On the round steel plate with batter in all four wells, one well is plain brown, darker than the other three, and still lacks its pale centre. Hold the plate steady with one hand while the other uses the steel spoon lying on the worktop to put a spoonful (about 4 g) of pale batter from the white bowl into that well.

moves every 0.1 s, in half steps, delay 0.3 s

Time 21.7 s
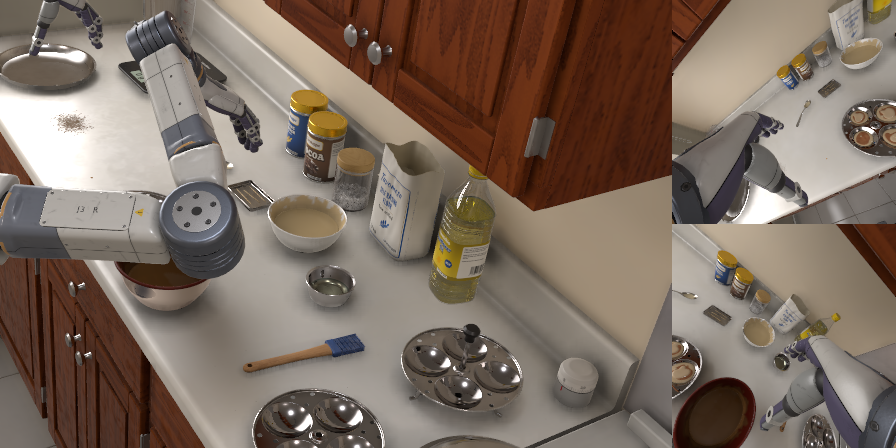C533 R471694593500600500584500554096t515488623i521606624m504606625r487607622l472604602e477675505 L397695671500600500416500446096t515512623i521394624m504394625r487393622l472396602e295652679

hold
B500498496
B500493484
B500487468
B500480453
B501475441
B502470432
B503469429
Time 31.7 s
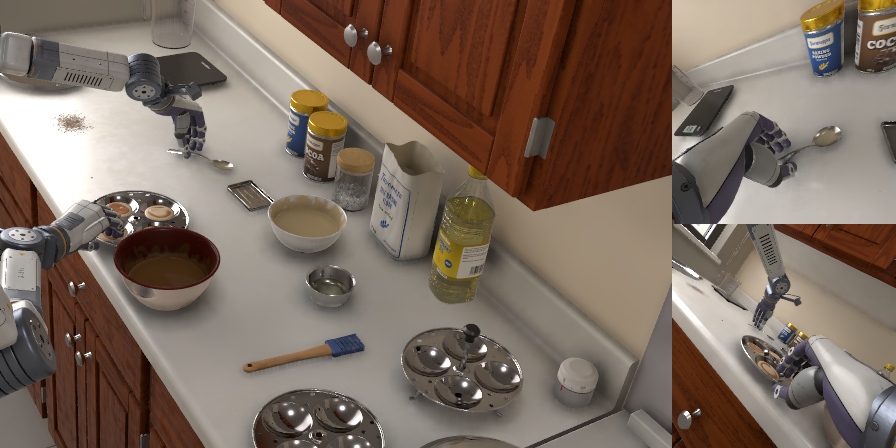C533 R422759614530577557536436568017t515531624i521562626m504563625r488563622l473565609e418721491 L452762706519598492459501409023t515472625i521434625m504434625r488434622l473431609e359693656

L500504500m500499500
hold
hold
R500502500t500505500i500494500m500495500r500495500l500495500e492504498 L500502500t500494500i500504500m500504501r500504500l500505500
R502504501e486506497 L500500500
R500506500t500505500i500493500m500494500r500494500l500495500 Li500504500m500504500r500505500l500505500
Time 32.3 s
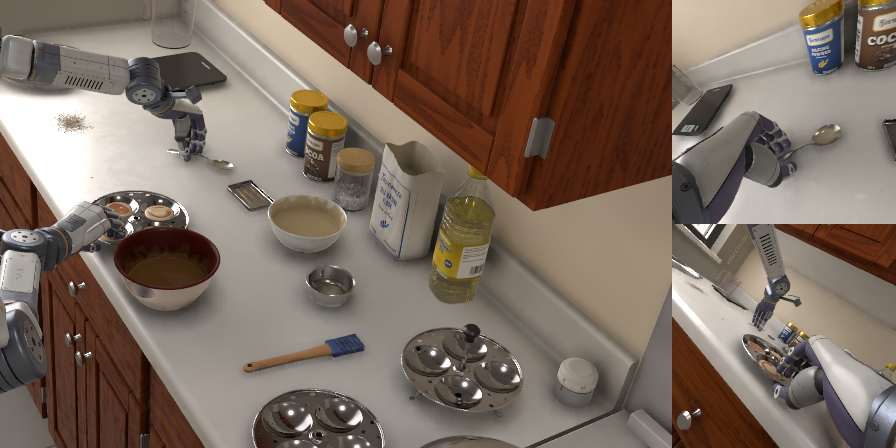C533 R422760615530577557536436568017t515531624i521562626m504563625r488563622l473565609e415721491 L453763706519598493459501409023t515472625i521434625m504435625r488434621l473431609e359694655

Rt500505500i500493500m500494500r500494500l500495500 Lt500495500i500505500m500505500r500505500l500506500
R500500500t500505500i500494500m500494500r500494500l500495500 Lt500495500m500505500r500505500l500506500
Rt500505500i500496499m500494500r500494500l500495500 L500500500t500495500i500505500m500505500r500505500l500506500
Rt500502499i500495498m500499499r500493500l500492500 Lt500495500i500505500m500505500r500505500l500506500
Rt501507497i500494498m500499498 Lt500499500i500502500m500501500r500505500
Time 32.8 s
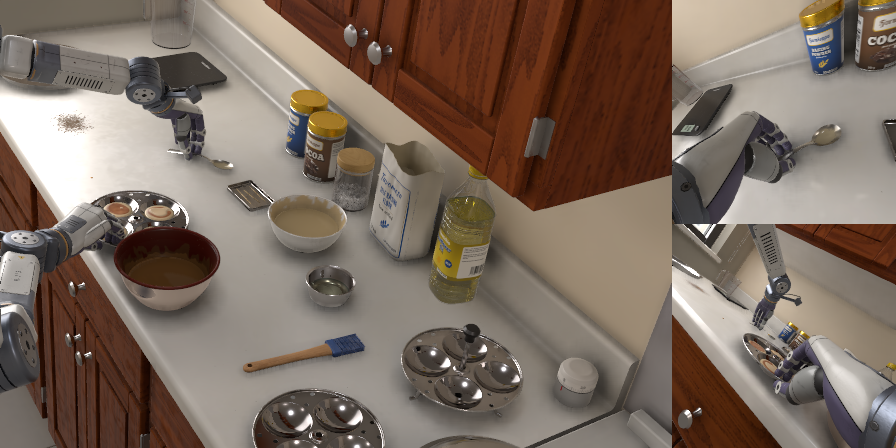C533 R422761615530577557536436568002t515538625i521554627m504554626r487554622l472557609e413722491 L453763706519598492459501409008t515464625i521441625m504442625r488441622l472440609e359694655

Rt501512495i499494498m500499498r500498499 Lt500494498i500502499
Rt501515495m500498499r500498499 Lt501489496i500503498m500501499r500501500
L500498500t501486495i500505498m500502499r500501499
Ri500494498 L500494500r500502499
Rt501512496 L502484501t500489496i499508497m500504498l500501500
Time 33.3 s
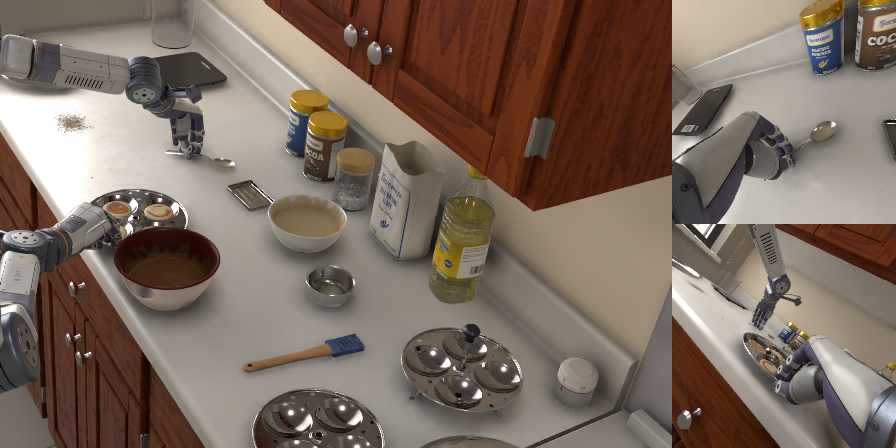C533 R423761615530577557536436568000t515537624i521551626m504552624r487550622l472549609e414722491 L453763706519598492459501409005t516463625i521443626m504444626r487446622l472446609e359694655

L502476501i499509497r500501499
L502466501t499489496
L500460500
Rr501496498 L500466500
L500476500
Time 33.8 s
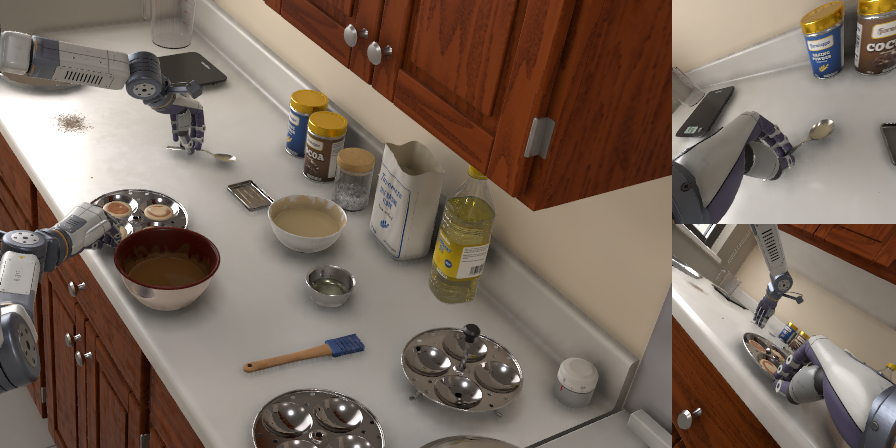C533 R422761615530577557536436568000t515538625i521551626m504552625r487550623l472549609e413722491 L453759706519598492459501409004t516462624i521442625m504444625r487447621l472447609e358692656

L500488500
hold
hold
hold
hold
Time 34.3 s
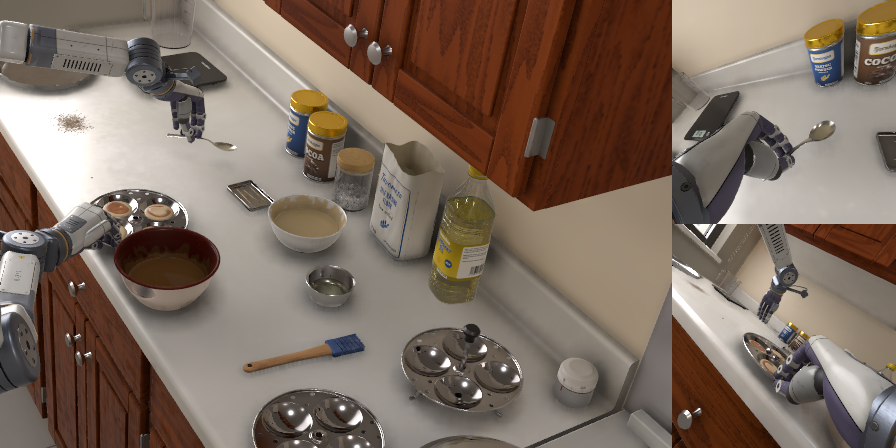C533 R422761615530577557536436568000t515537625i521551626m504552624r487550622l472549609e414722491 L453753706519598492459501409004t516462624i521443625m504444625r487446621l472447609e357689658

hold
hold
hold
L506494492501504503500
R500500500e486504497 L516486481503506504500
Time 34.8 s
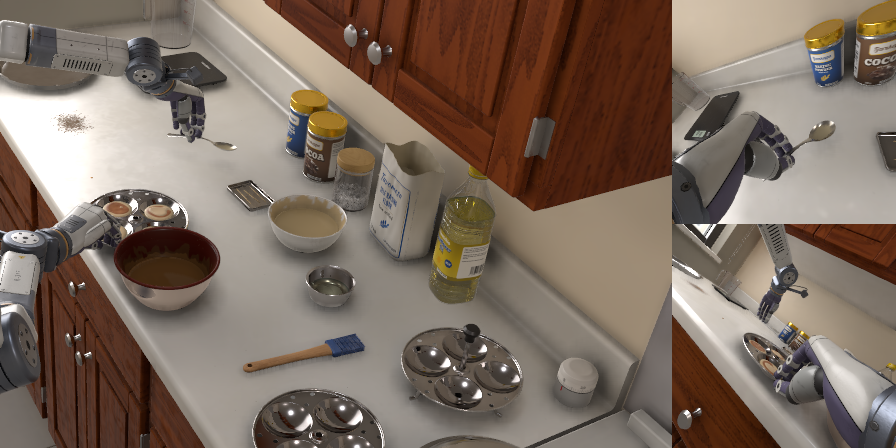C533 R422761615530577557536436568000t515537625i521551626m504552624r487550622l472549609e414722491 L453753706519598492459501409004t516462624i521443625m504444625r487446621l472447609e357689658

Re480508494 L533470463506510505500t498489496r501500500
R500500500 L546460447510514507500
R500498500e490504497 L557450435511520510500
L563450427511522513500
L570452422513522518500
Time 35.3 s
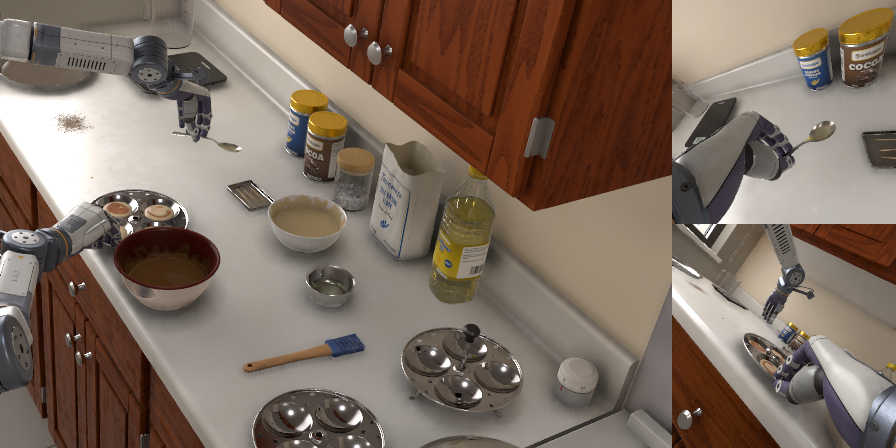C533 R422761615530577557536436568000t515537625i521551626m504552624r487550622l472549609e411723490 L457749701516599494454502411004t515462624i521443625m504444625r488446621l472447609e358688659

L570460422514522521500
Rt500513496i499495498 L573466421513524523500
L575472417515524523500
L576476418515524523500
L577478416516524526500
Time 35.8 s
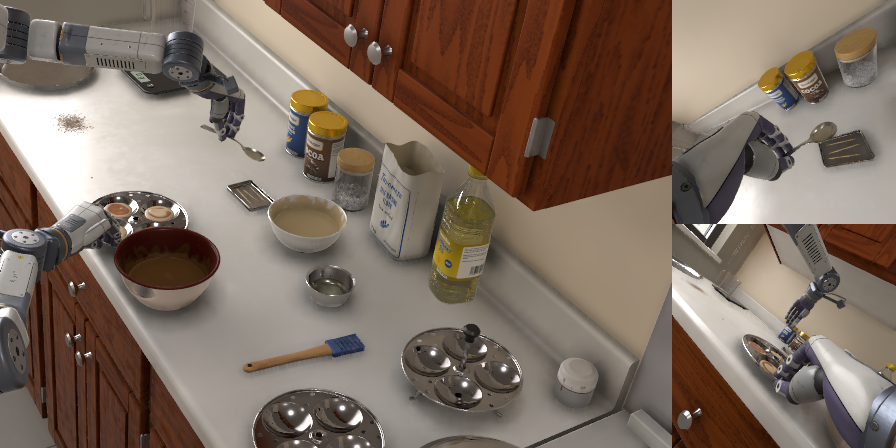C533 R422760615530577557536436568000t515537625i521551626m504552624r487550622l472549609e410724490 L475737680500600505436504423004t515462624i521443625m504444625r488445621l472447609e375689660

L575486417517522524500
L570498422516518522500
Ri500497499r501496498 L557516435515512519500
L544528446512510515500
L528538463510506512500
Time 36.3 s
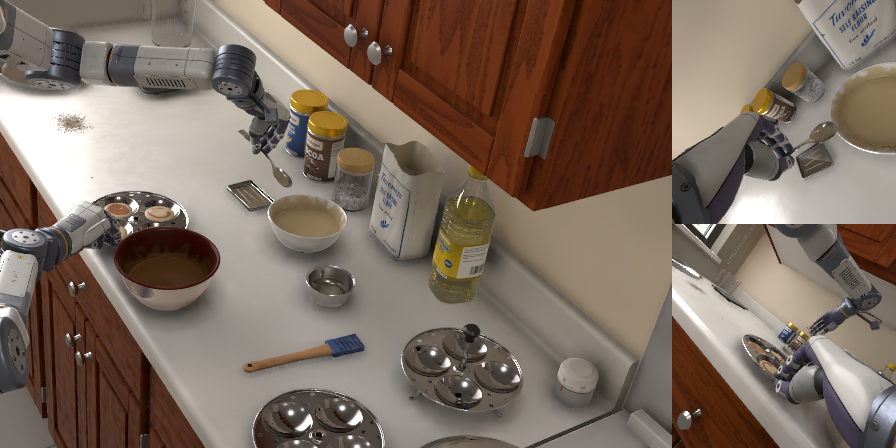C533 R422760615530577557536436568000t515537625i521550626m504552624r487550622l472549609e410724490 L491732662482596520423499436004t515462624i521443625m504444625r488445621l472447609e396693652

L519540476t500488496m500503499
L515534485
L513526489500500500500
L513518489
L514516487
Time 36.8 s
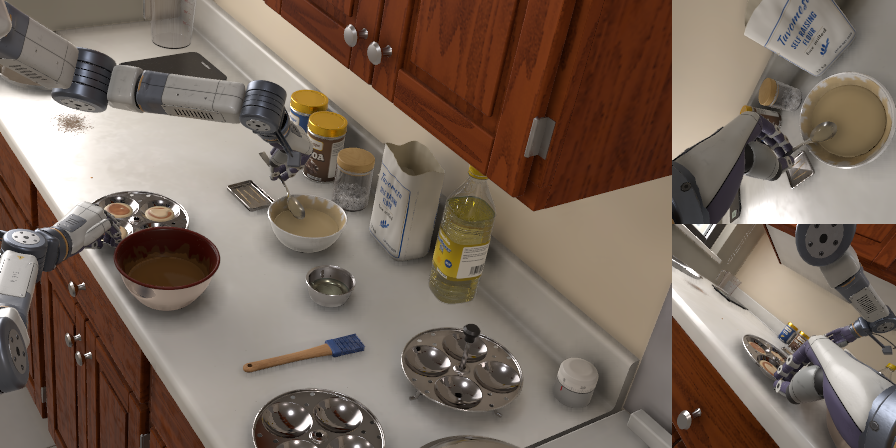C533 R422760615530577557536436568000t515537625i521551626m504552624r487550622l472549609e410724490 L500740652474592529420495441004t515462624i521443625m504444625r488445621l472447609e411697642

L514514487
L514514487
L514514489501500498500
L514514487499500497500
L513514489
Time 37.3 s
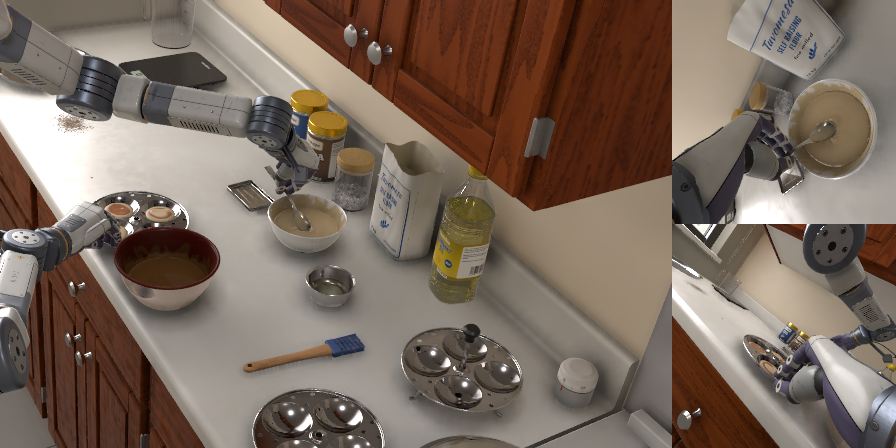C533 R422760615530577557536436568000t515537625i521551626m504552624r487549622l472549609e410724490 L503744649473592529420495441004t515462624i521443625m504444625r488445621l472447609e414698638

L512512490497500496500
L509512491494500495500
L505508494491500491500
L502504496489500487500
L500498500488500485500t501489496e479500518
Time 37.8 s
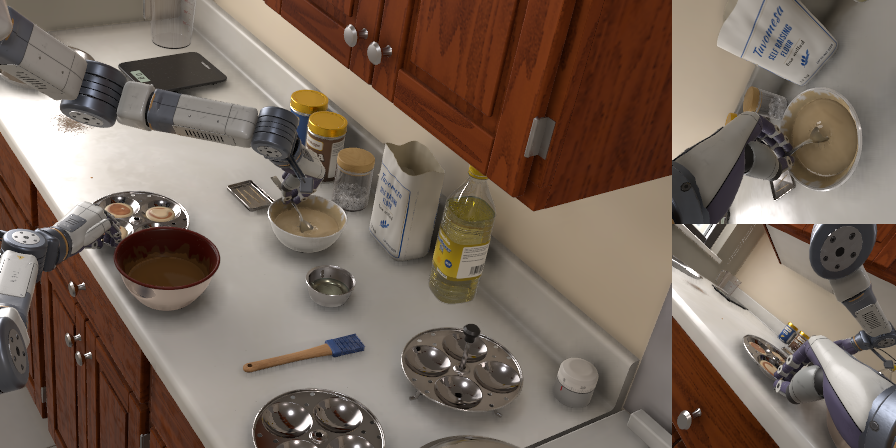C533 R422760615530577557536436568000t515537625i521551626m504552624r487549622l472549609e410724490 L507748645476593527420496441004t515462624i521443625m504444625r488445621l472447609e416699634

L500494500486500484500
L499492502484500483500
L499492502481500481500
L495492504478500477500
L494490508475500474500
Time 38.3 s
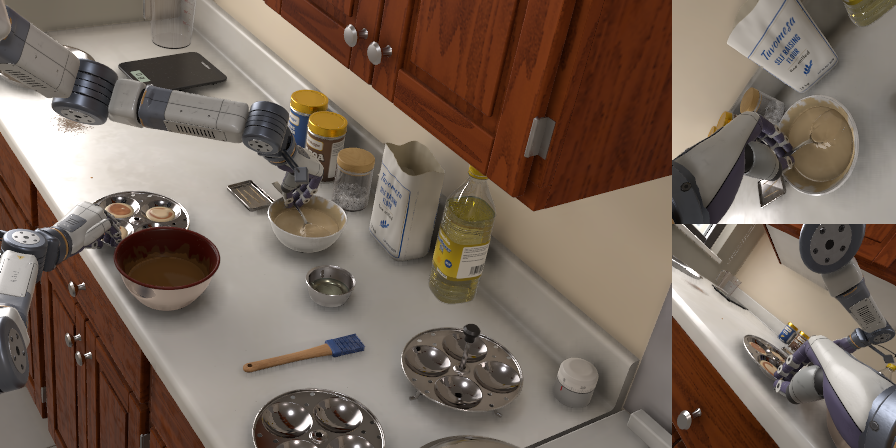C533 R422760615530577557536436568000t515537625i521551626m504552624r487549622l472549609e410723490 L507748645487598517419499441004t515462624i521443625m504444625r488445621l472447609e412700637

L490488511475500474500
R500500500 L490486511477500475500
L491484509480500478500
L493486505484500483500
Ri499495498m500498499 L495490504490500488500
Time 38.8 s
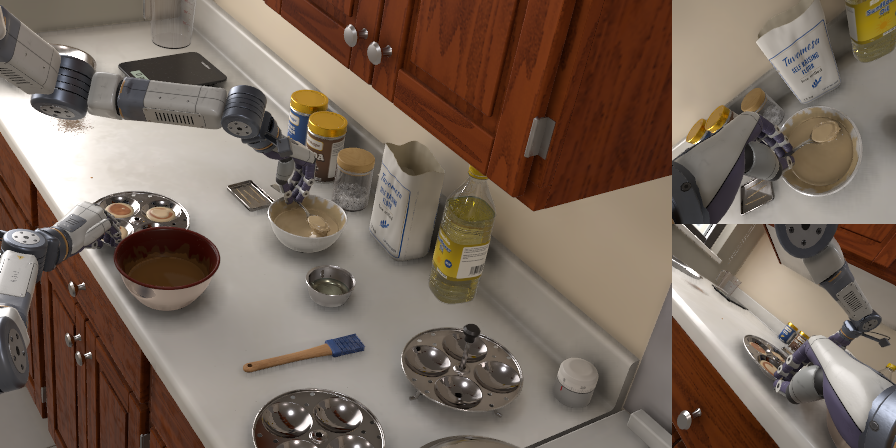C533 R422760615530577557536436568000t515537625i521551626m504552624r487549622l472549609e410723490 L507746645507600498420505441004t515462624i521443625m504444625r488445621l472447609e402702642

L497496501494500495500
hold
L500500500
hold
hold
